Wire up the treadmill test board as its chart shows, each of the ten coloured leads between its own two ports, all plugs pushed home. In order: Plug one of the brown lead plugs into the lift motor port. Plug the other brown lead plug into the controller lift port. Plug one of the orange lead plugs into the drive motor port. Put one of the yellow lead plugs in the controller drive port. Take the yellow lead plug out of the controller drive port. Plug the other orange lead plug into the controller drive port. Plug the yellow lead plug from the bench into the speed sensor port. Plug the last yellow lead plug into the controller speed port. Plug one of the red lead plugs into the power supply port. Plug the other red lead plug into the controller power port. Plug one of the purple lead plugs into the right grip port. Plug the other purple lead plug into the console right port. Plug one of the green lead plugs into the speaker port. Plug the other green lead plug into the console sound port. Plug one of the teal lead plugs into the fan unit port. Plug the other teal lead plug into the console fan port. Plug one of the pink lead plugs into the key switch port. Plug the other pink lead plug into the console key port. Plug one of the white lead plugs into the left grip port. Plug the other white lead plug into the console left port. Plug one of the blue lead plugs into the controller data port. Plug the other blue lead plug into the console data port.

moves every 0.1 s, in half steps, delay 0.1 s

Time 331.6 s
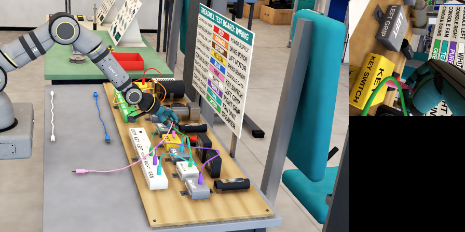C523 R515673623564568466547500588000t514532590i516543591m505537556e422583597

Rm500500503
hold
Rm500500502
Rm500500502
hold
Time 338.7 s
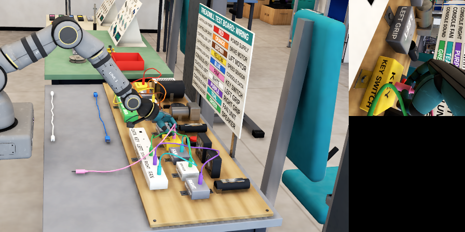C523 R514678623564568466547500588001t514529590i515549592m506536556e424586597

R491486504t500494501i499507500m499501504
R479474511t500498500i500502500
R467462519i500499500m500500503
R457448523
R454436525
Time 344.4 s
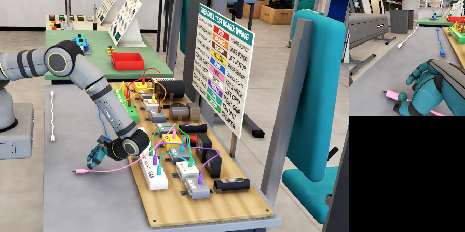C523 R443685571431572489484500599010t514523591i514556591m505537563e430596562

R470538495
R482526495t500503500i500498500
R491516499t500505500i500495500
R497510498
R500506500i500495500
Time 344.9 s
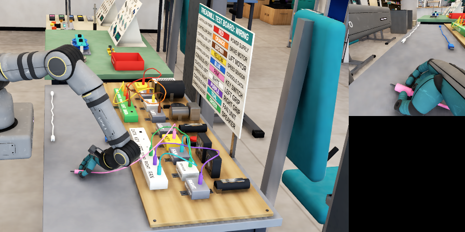C523 R437692570430571490485500599006t514526591i515553591m505537562e430599561

Rt500497500i501495500
Rt500498500i500499500
Rt500507496i501493496m500500499
Rt502517491i503487491m500500497
Rt502517491i503487491
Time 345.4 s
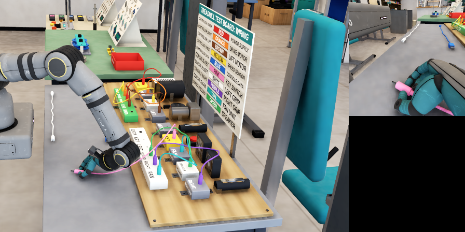C523 R437692570430571490485500599004t515526590i515548591m505537562e430599561

Ri503487492m500500497
Rt501516492
Rt501516492i503486491m500500497
R500498500t502518491i504484490
R500492500t502519489i504483487m500500498
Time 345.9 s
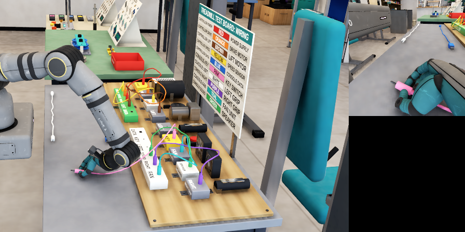C523 R438692570430571490485500599002t515528589i515548591m505538558e430599561

R499480502t502520489i504482486m500500498
R500464500t503521488i505480485m500500498
R500452500m500500498
R500452500m500500498
R500460500
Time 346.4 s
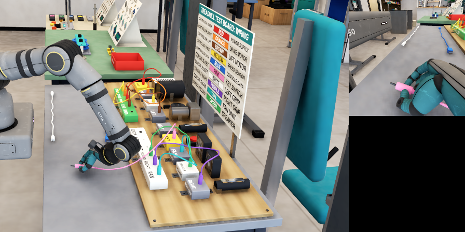C523 R438686570430571489485500599001t514529590i515549592m506538555e429596561

R500476500
R500488500
hold
hold
hold
R502484504498502496500e495482511
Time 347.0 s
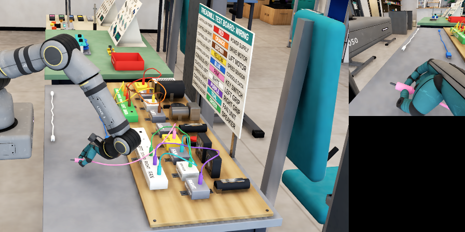C523 R437682570430571490485500599001t514529590i515549592m506538554e427592561

R506466509494504487500
R514436516487508473500
R517412522479510458500
R522392528473514445500
R529382533469514436500t505520488i505479483m500500499
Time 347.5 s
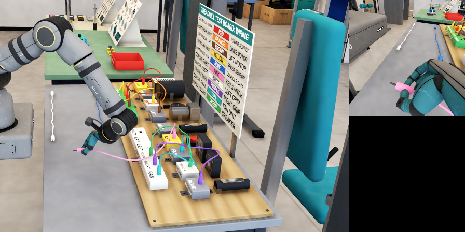C523 R440674572439579487489508599001t514529590i515549592m506538554e422580565

R545384533470512431500
R565392536472508433500
R589408542475506435500
R610422550478504437500
R620438564483502437500
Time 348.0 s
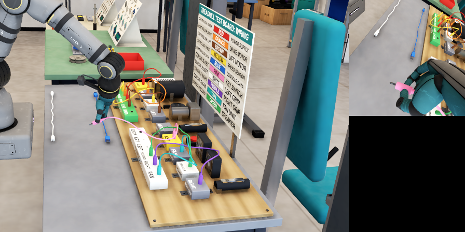C523 R451652579480594472506530595001t514529590i515548592m506538553e397558574

R624450578487502435500
R619464589490502433500
R615474596494502430500
R600492601497504425500
R583512602501506423500
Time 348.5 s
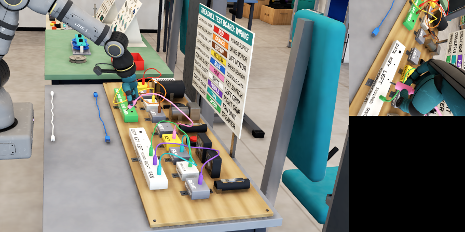C523 R479641597527589463525531592001t515529590i515548592m506538553e393556579

R551538596503510419500
R521560584507512422500
R494584562506514430500
R480598544506512442500
R482610524506508461500
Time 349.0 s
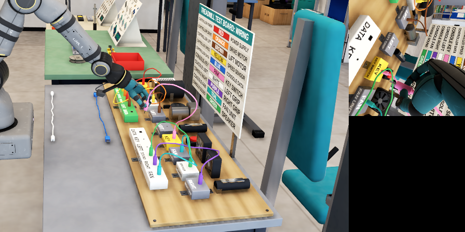C523 R488651614566564461544509589001t515529590i515548592m506538553e398559583

R493612512503504476500
R505598503
R510578499500502496500
R509552501
R504532500
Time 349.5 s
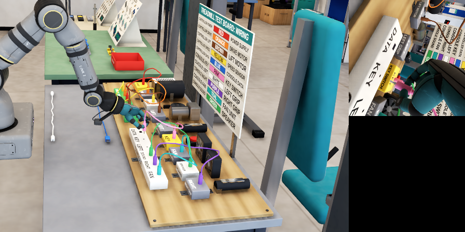C523 R488670617573555460547501588001t515529590i516548592m506538553e415571587

R500516500
R501508498
R501502498
hold
hold
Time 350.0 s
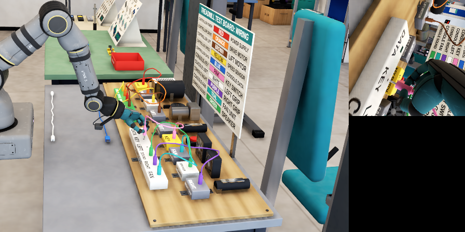C523 R488673617573555460547500588001t515529590i515548592m506538553e418575588

R498502499499500502500
R498506499496500502500
R498512499
R500514500
hold
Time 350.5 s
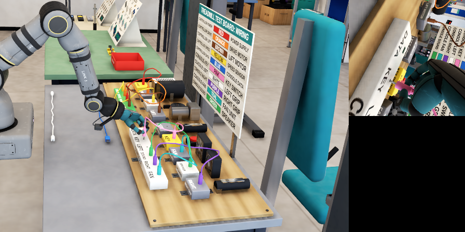C523 R488675617573555459547502588001t515529590i515548592m506538553e418575588

hold
hold
Rt503520489i505480483
hold
R498506499
